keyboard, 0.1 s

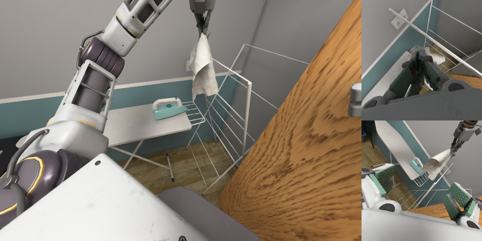R 264 66 179, -53 45 72, 61 -39 69, 112. L 93 59 616, 19 81 55, 95 0 -32, 2. Camera 1494, 0 68 73, 100 0 0

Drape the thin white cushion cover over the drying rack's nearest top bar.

L> x2
